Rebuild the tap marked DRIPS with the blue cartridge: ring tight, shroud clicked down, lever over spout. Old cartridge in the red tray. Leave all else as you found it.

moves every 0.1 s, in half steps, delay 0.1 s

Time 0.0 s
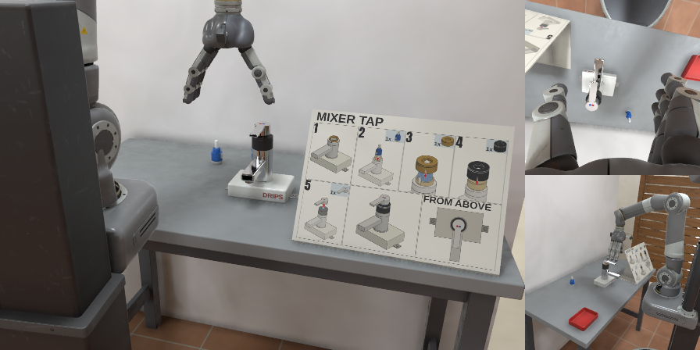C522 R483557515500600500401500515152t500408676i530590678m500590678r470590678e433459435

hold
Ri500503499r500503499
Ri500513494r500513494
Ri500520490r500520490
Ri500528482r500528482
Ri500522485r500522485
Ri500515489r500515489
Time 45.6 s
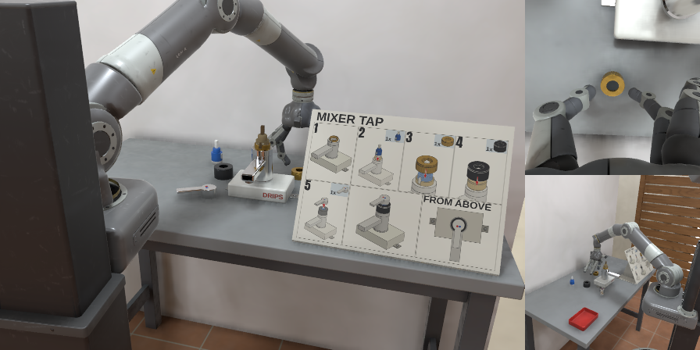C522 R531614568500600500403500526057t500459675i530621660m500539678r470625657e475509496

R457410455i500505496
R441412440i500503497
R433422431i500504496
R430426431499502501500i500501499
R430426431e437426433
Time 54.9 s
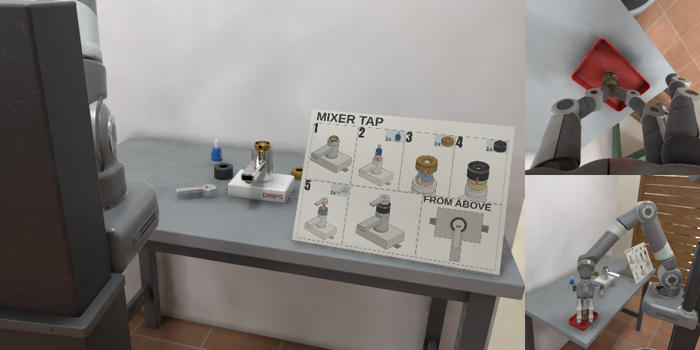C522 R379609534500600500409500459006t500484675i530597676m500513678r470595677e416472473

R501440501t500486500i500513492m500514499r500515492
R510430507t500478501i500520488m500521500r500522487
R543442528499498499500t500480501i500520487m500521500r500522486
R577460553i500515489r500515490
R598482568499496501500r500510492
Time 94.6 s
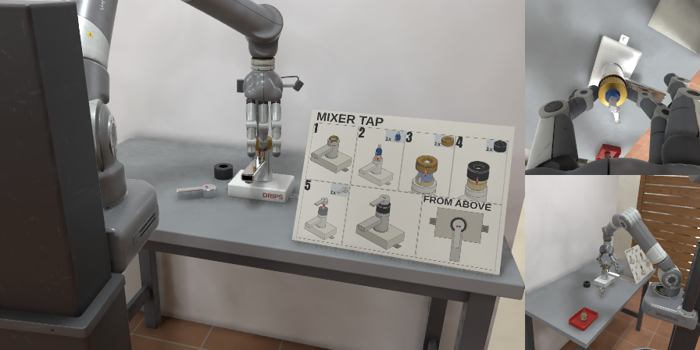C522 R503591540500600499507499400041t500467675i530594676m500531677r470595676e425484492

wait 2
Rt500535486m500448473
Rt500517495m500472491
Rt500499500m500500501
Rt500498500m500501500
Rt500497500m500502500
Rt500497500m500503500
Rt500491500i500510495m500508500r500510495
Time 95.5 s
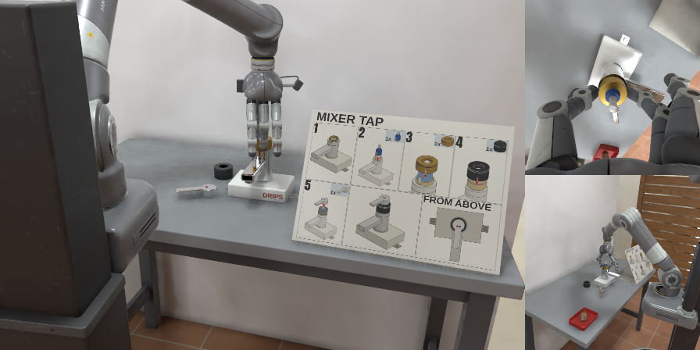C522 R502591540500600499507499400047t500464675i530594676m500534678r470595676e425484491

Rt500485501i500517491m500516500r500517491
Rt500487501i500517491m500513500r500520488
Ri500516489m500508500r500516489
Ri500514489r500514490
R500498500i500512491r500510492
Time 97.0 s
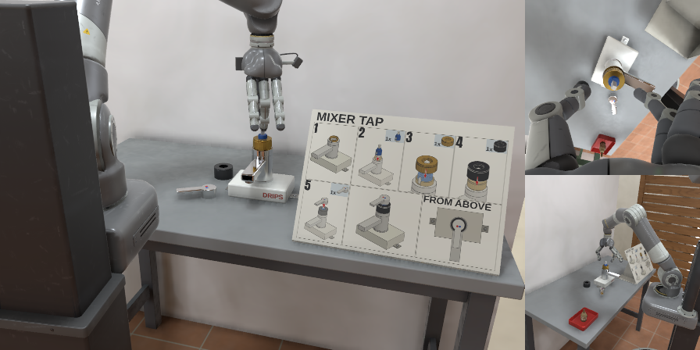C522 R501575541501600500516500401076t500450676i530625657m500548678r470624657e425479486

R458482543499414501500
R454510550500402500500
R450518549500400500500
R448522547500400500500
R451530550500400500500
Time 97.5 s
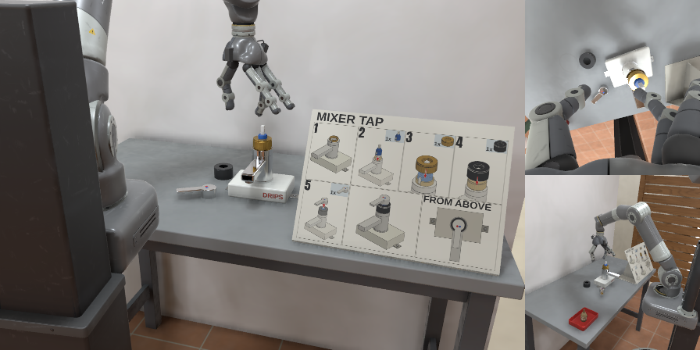C522 R489573553501600499585499447076t500450676i530625657m500548678r470624657e427476481

R452546549501402501500
R452564546501404501500
R458584540501416501500
R466600534501434501500
R478608523501454501500
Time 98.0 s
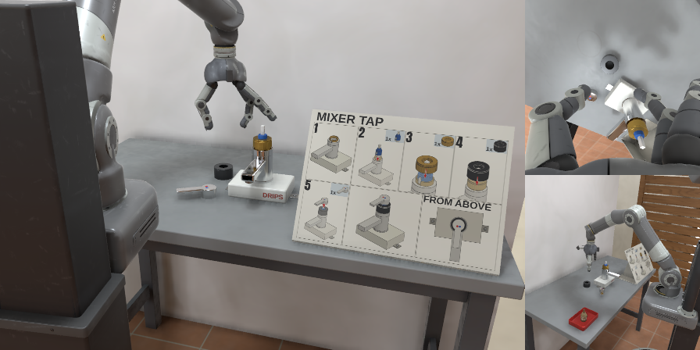C522 R477590565501600500595500531076t500450676i530625657m500548678r470624657e430480487

R487608513501470499500
R493590504501486499500
R497564500503496500500
R501536499
R501516499
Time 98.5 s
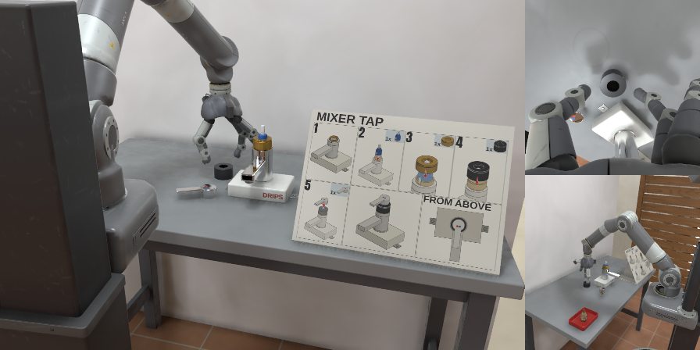C522 R474613568501600500586499550076t500450676i530625657m500548678r470624657e432489496

hold
R500502500500500500500
hold
hold
R501496499
R501480499500498500500
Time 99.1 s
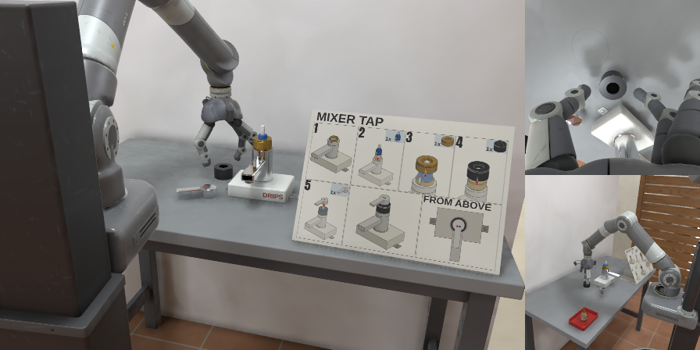C522 R474614568501600501586499550076t500450676i530625657m500548678r470624657e432490497

R500462500500492500500
R499454499500468500500
R501464499500442500500
R503506500500434500500
R503550500500442500500
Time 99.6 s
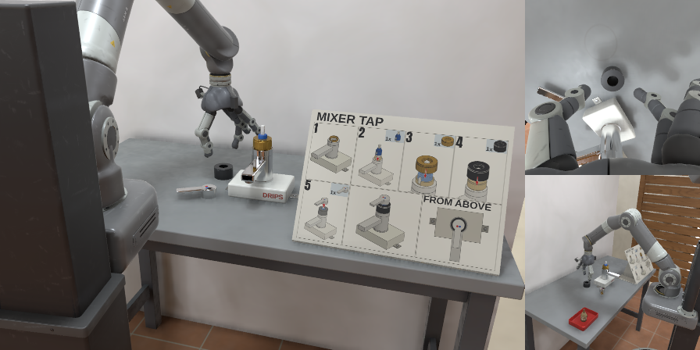C522 R474606568501600501567499574076t500450676i530625657m500548678r470624657e434485492

R500568500499466501500
R500560500
R499548499e496522521
R499534499501500499500e493516516
R500520500e499508507
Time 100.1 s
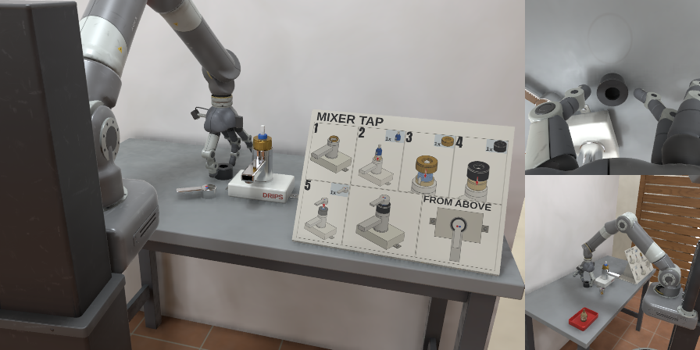C522 R474621568500600500550500587076t500450676i530625657m500548678r470624657e438491498

hold
R501502499
hold
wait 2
Rt500508500m500492500
Rt500512500m500488500
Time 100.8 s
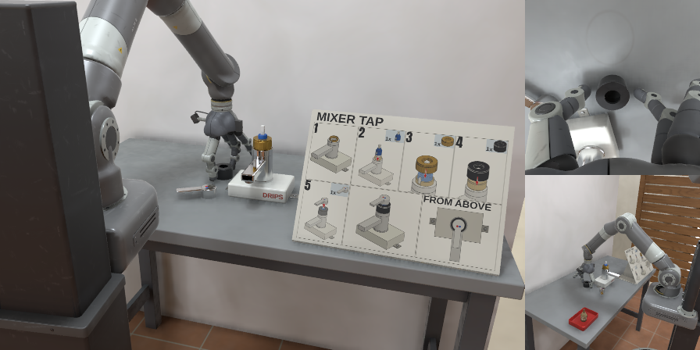C522 R474623568500600501550499587076t500450676i530625657m500548678r470624657e438492499

Rt500512500m500488500
Rt500512500m500488500
Rt500505499m500493499r500499501
Rt500517496i500497503m500475493r500496504
Rt500530490i500494505m500455481r500493506
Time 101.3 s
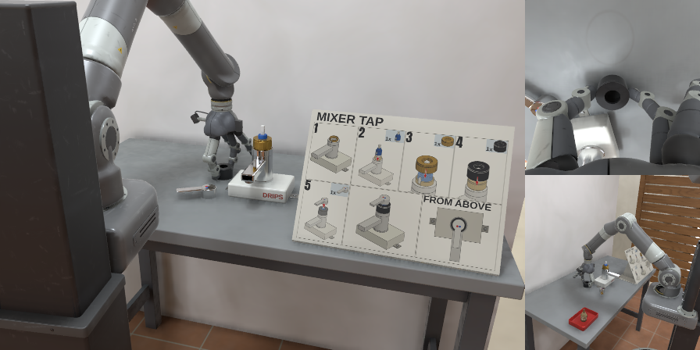C522 R474623568500600501550499587052t500461676i530625657m500537678r470624657e438492499

Rt500538485i500491507m500445472r500492506
R500486500i500490508r500492506
R500464500t500539484i500493505m500444471r500492506
R500434497500498500500i500497502r500492505
R503404497500494500500t500538485i500498501r500492505
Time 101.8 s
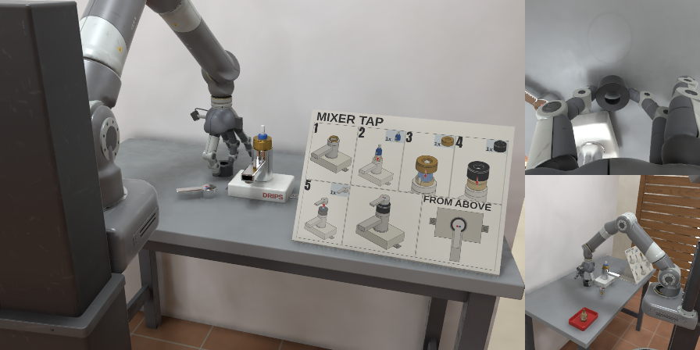C522 R474619568500600501550499587048t500463675i530610669m500535677r470614665e437491497

R511388489500478500500r500492505
R527388473499450501500r500492505
R539402460497428500500r500492505
R546418456499418499500i500504497r500491504
R546430456499414501500
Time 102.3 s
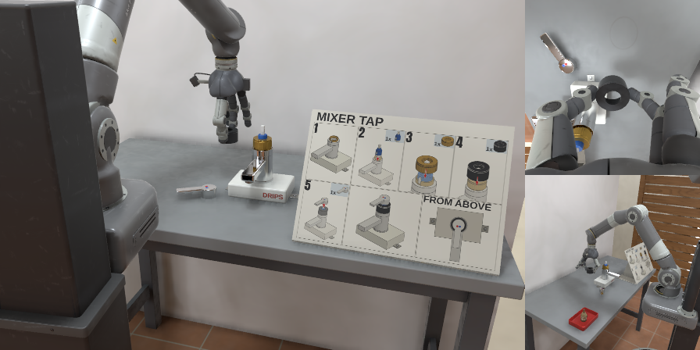C522 R480592562500600501517499598048t500464675i530603673m500535677r470602673e440478483

R548436454499414501500r500495502
R548442454497416500500
R545444457499418499500
R543446458500418500500
R545450457499418501500
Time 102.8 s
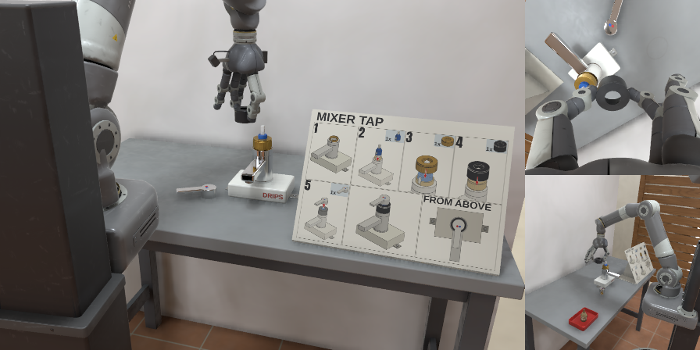C522 R492574550500600501441499581048t500464675i530602674m500535677r470595676e446471469

R543472459497420500500
R539498463499426499500
R524524476500454500500
R508536491
R500528500
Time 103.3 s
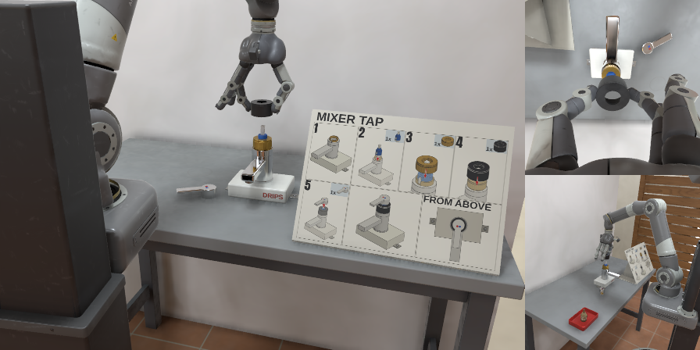C522 R502570540499600501404499527048t500464675i530601674m500535677r470595676e451469462

R499512501
hold
R500500500
R500500500499500499500
R500500500
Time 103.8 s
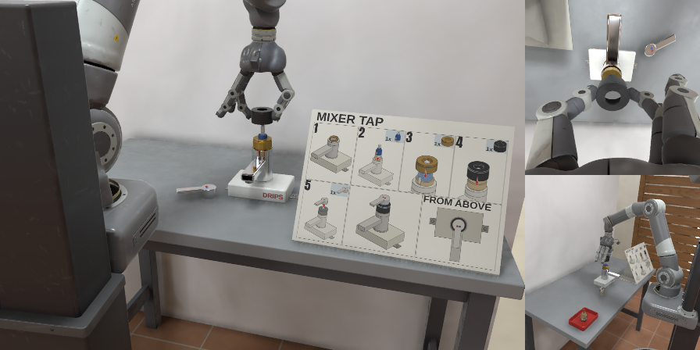C522 R502573540499600500404499526048t500464675i530601674m500535677r470595676e452469463

R500500500500500500500
R500502500
R501520499
R501540496
R500550497
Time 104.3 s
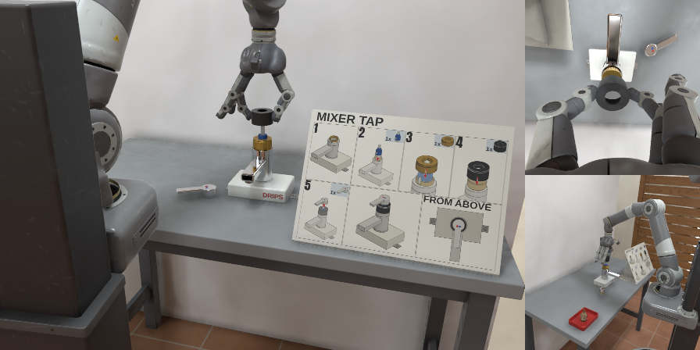C522 R503575540499600500404499526048t500464675i530601674m500535677r470595676e452470464

R501548499
R500544500
R500538500
R500532500
R500524500
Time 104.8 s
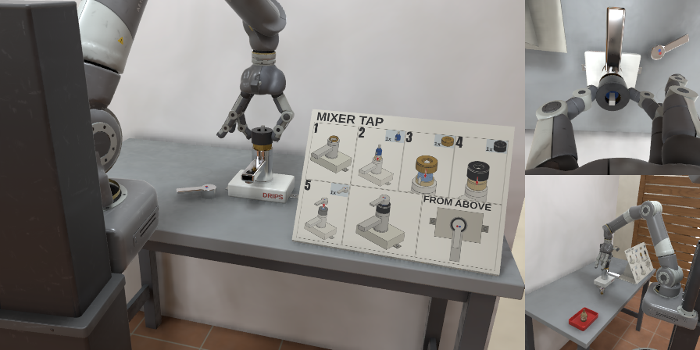C522 R503588539499600500404499526048t500464675i530601674m500535677r470595676e454472467

R500514500
hold
R499506499
hold
Rt500529490i500505497m500455481
R500504500t500510498i500502499m500483497
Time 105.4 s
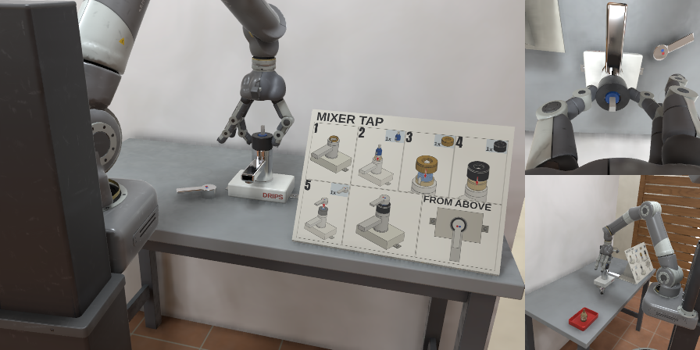C522 R503591539499600500404499526048t500464675i530601674m500535677r470595676e455473468

R500502500t500499500i500501500m500500501
R499500499t500498500i500499500m500502500
R499498499t500497500m500503500
R500492500t500496500i500498501m500503500
R500484503t500496500i500510494m500504500r500514493
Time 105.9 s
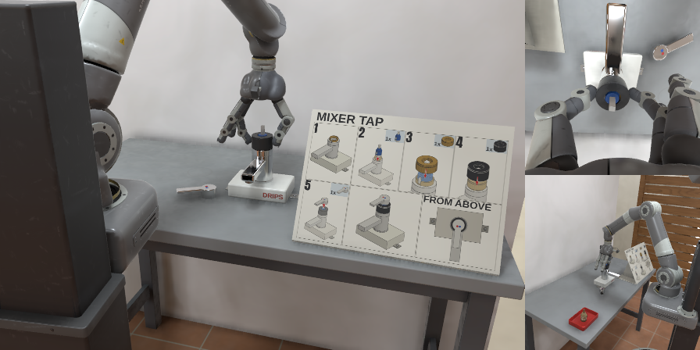C522 R503590539499600500404499526054t500461675i530601674m500538678r470595676e455473468

R500480503i500516489m500503500r500517491
R501482501i500518488r500517490
R500490500i500513490r500516489
R500496500i500510492r500514490
Ri500506495r500511492
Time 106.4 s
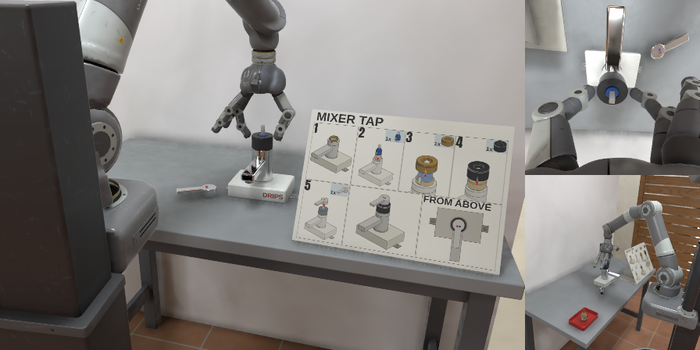C522 R503586540499600500404499526061t500457675i530618663m500541678r470613666e454472467

Ri500504497
Rr500502498
hold
Rt500504501m500496500
Rt500506501m500494500
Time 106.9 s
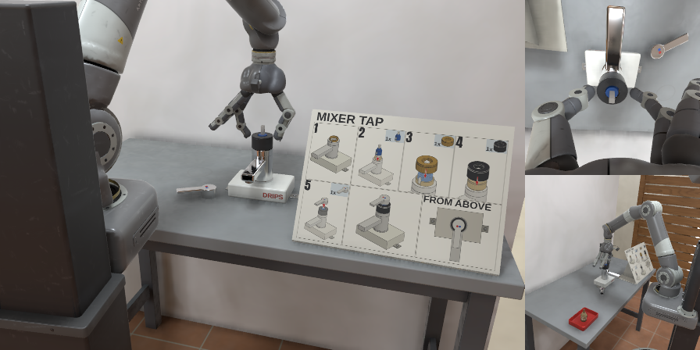C522 R503586540499600500404499526061t500457675i530623659m500541678r470622659e454472467

Rt500509499i500500499m500485497r500501499
Rt500502500i500502498m500497500r500503497
Rt500505499m500494499
Rt500519495i500501499m500474492r500501499
Rt500533489i500497502m500453480r500497502
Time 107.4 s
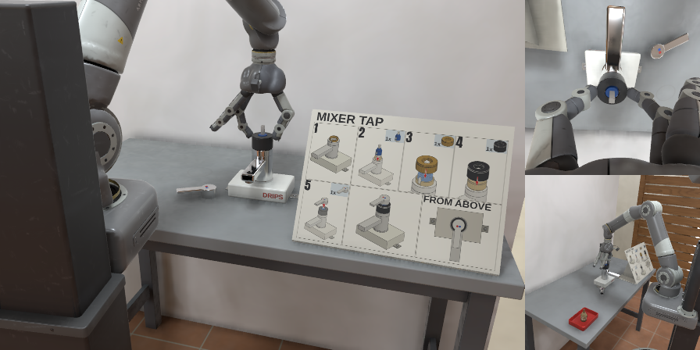C522 R503586540499600500404499526051t500461676i530621661m500536678r470621660e454472467

Rt500539484i500493505m500446472r500494505
Ri500493505m500447473r500493505
R500508500t500537485i500496503m500447474r500495504
R501522499t500529489i500499501m500452476r500496503
R504530499t500523492i500500499m500461483r500494504
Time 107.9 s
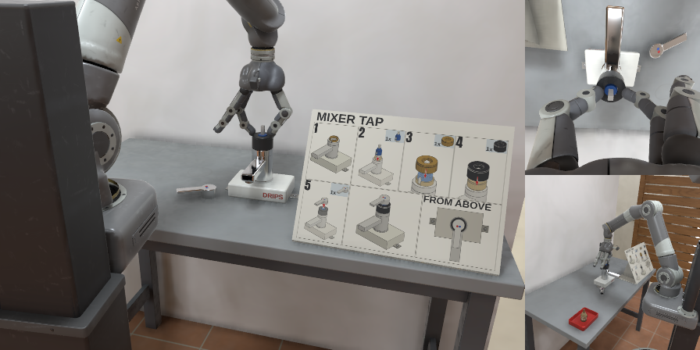C522 R502585540500600501403500526031t500472673i530608670m500527675r470612667e454472467

R503536497t500518495i500499500m500469488r500495503
Rt500512497m500476492
R504536499t500507499i500493504m500483496r500497502
Rt500505500m500487497r500496502
Rt500503501m500489499
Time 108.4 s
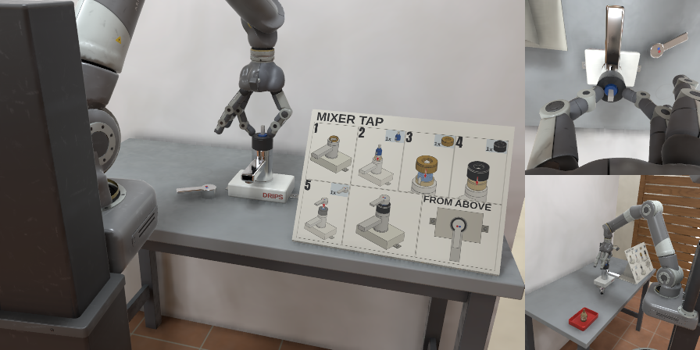C522 R502585540500600501403500526031t500473673i530606671m500527676r470606671e454472467

R504532499t500502501m500490499r500499500
R501516499t500498502i500505497m500496500r500507496
R501498499t500489503i500514491m500506502r500515490
R503480497t500484503i500523483m500513502r500519486
R501464499t500483502m500515502r500515488
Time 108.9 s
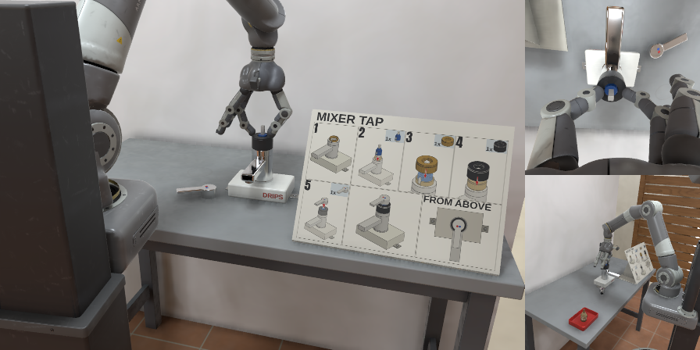C522 R502585540500600500403500526032t500472674i530605672m500527676r470609670e454472466

R491454497500506500500i500513490m500510501r500510492
R477458497500518500500t500495500
R450496494500542500500r500502498
R425538488500562500500
R414560485499570501500
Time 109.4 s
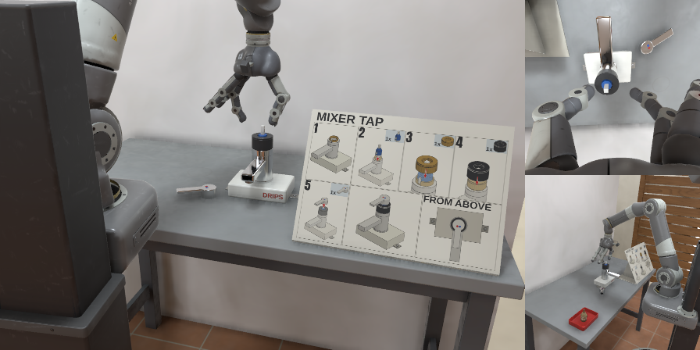C522 R497577539499600501409499542062t500456676i530625657m500541678r470625657e449468462

R414562485500572500500
R415570487500570500500
R418580487500568500500
R433590488501556501500e476512533
R453598491501540501500e488520547
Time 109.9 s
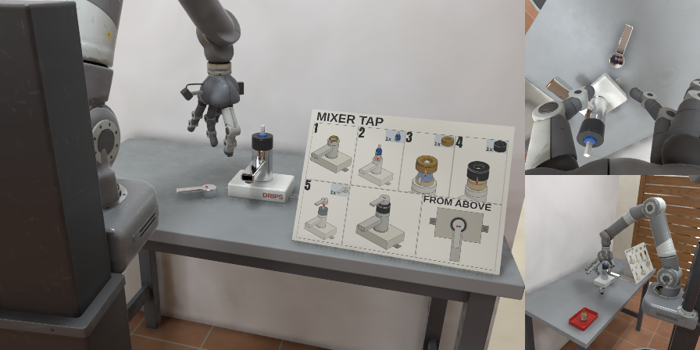C522 R474596535500600500455500589062t500456676i530625657m500541678r470625657e441467463

R472586495500522500500
R489562497500510500500
R497536500
R499516499
R500504500
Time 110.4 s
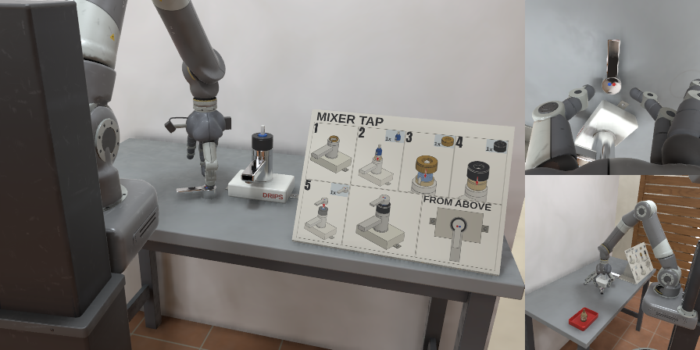C522 R467615534500600500474500597062t500456676i530625657m500541678r470625657e440472474

R500500500
hold
hold
R501516499500498500500
R501532499500496500500
R503536500
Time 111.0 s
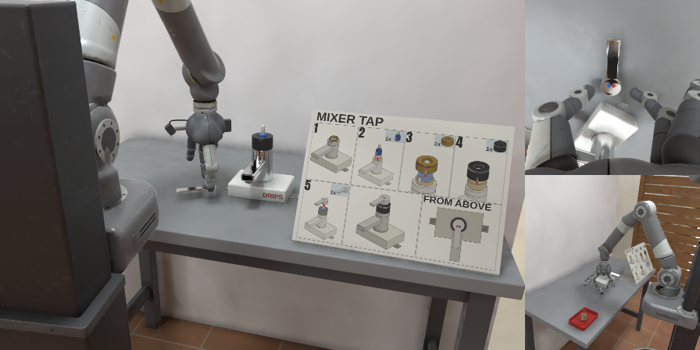C522 R467617534500600501473499596062t500456676i530625657m500541678r470625657e440473475

R503530500
R500518500
R499508499
hold
R500500500
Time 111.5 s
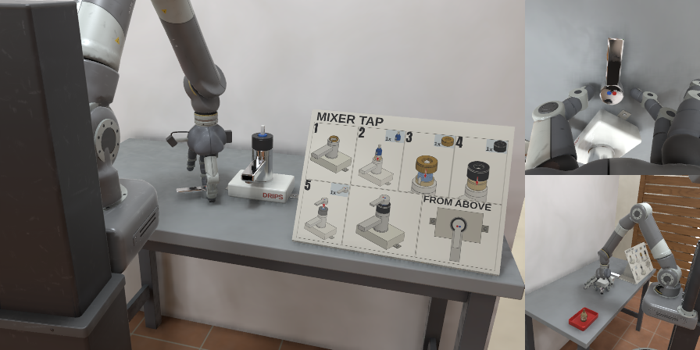C522 R467624534500600500472500596062t500456676i530625657m500541678r470625657e442476479

hold
hold
Rt500504500m500496500
Rt500512500m500488500
R501500501m500488500
Rt500512500m500488500
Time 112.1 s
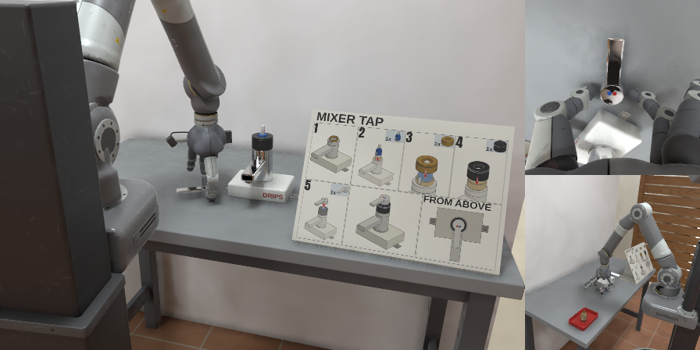C522 R467624534500600501472499596050t500462676i530625657m500535678r470625657e442476479

Rt500504499m500495499r500500501
Rt500515496i500497503m500477493r500495504
Rt500527489i500494505m500458480r500493506
Rt500537483i500491508m500447469r500490508
R500496500i500492506r500493505
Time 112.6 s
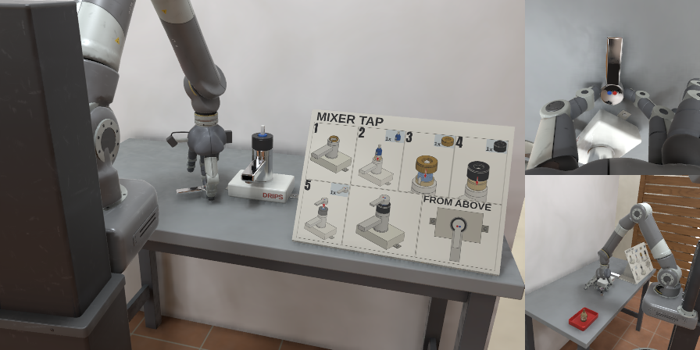C522 R467624534500600501472499596035t500469675i530621660m500527678r470617664e442476479

R500476500t500537483i500492506m500447469r500496503
R501450499t500532487i500492506m500452475r500497502
R503420500500498500500t500527491i500492505m500459481r500497502
R507398501500494500500t500521493i500492505m500466486r500497502
R527392504500478500500t500522493i500492505m500465485r500499500
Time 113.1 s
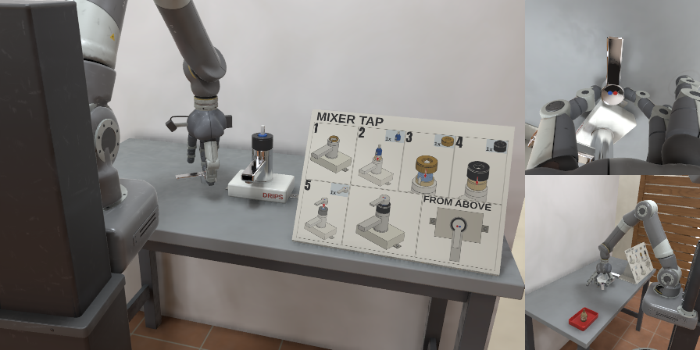C522 R468611534500600501471499596035t500470675i530608670m500528678r470605672e440472473

R548394508499462501500t500527490i500492505m500460481r500502498
R567404512499448501500t500530488m500455477r500503498
R578412515499438501500t500534486i500497501m500451473r500506496
R585418516499432499500t500537483m500447469
R589424515499430499500
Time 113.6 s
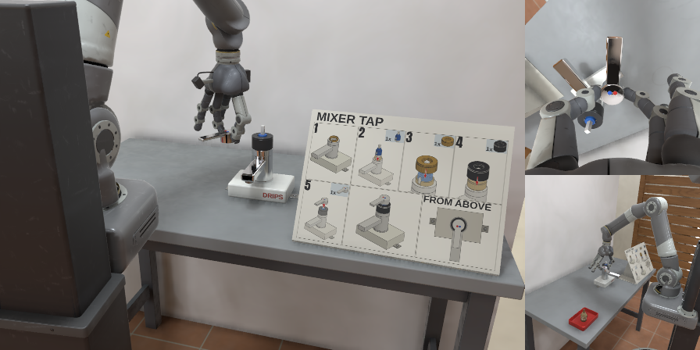C522 R483584537499600501432499573035t500470675i530599675m500527677r470602674e442466461

R589430515500428500500i500497501
R584442515500434500500t500536484i500496502
R552484509500458500500
R520522505i500497501
R501526501499498499500
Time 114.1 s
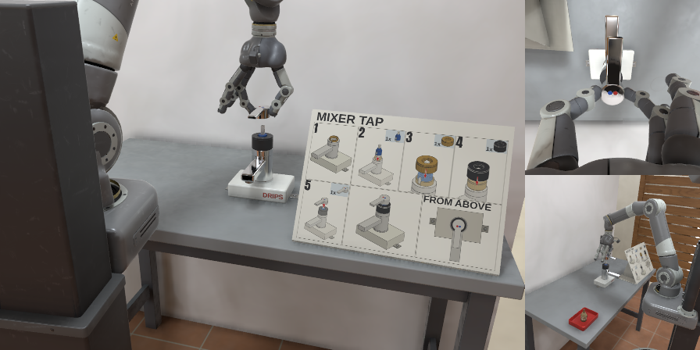C522 R503572540499600500404498529034t500470675i530596676m500528677r470602674e451469462

R499510499
R499502499
hold
hold
R501512499500504500500
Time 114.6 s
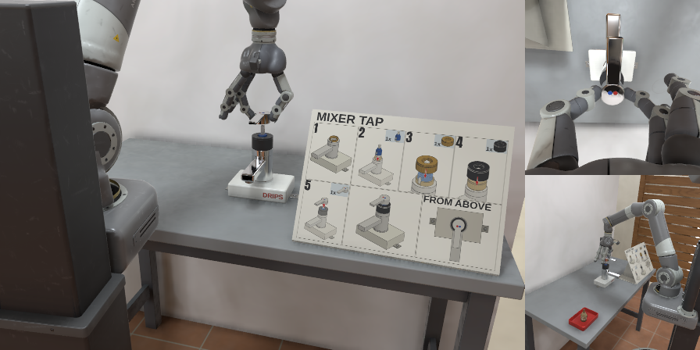C522 R503574540499600500404499529034t500470675i530595676m500528677r470602674e451470464

R503524497500506500500
R503528500
R500524500
R499522499
R499518499
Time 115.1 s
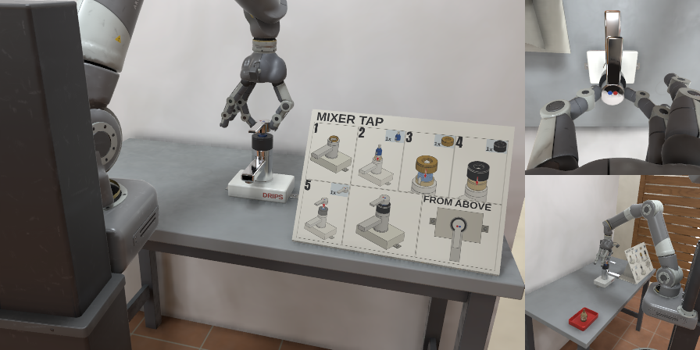C522 R503580540499600500405499531034t500470675i530595676m500528677r470602674e453471465

R501512499
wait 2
R500504500t500519494m500470489r500503498
R500502500t500499500m500499500r500501500
R500500500t500498500m500501500
R499498499t500497500m500502500
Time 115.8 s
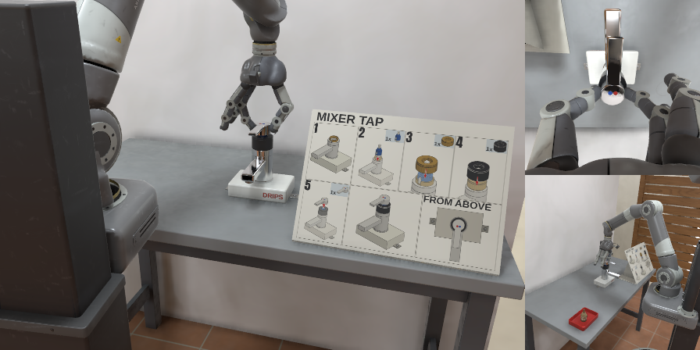C522 R503582540499600500405499531036t500469675i530595676m500529678r470602674e453471466

R499484499t500497500m500502500
R500466500t500492500i500509496m500508500r500506496
R500442497t500482501i500517491m500518500r500514491
R497428492t500482501i500517491m500519500r500517488
R494424483i500516489m500513500r500515489
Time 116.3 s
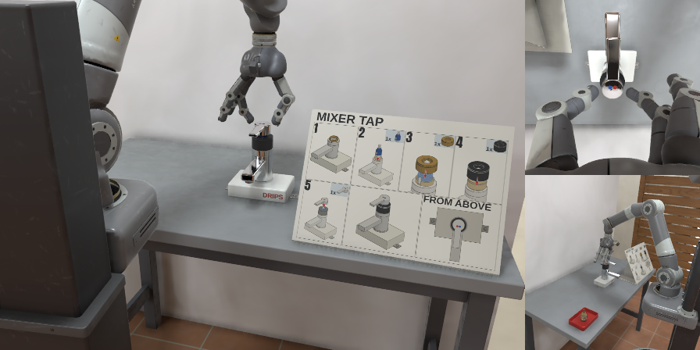C522 R503574540499600500405499531053t500461675i530602673m500537678r470608670e451469463

R491432475i500514489r500510492
R493450476i500512491r500505495
R494468483r500503497
R497486492i500504497r500503497
R499496496r500503497
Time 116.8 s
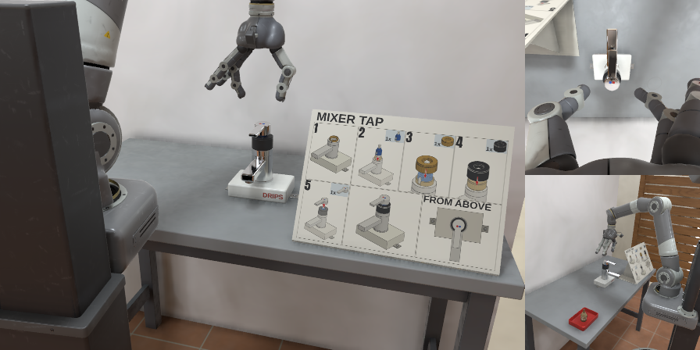C522 R501558534499600500405499531079t500448676i530623658m500550678r470621661e447465456

hold
R500500500
Rr500503497
Rr500503497
hold
Rr500503497
Rr500503497
Rr500503497
hold
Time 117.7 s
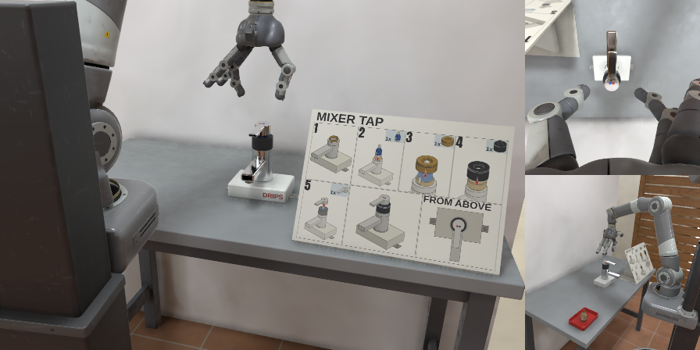C522 R501558534499600500405499531079t500448676i530625657m500550678r470616664e447465455

Rr500505496
Rr500506495
hold
Rr500505496
Rr500505496
Rr500505496
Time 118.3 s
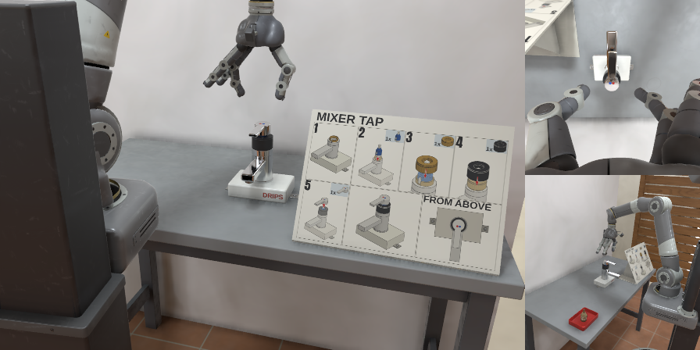C522 R501558534499600500405499531079t500448676i530625657m500550678r470619662e447465455

Rr500503497
hold
